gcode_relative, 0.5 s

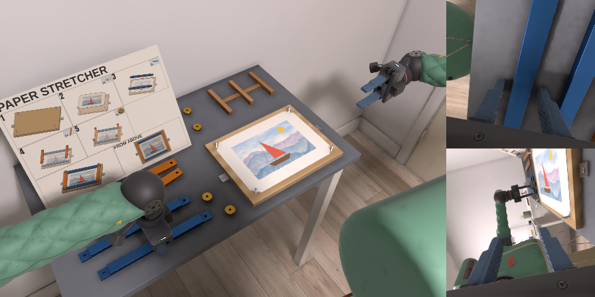R 591 -476 939, -11 99 -9, 1 -9 -100, 50. L 504 188 815, 0 0 -100, 99 10 0, 44. Base. Camera 70 242 1640, 57 -30 -76, -46 -89 1

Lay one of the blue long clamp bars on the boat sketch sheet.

T2 G91 G1 X1.3 Y-2.3 Z8.8 A0.2 B0.0 C0.0 S0.1
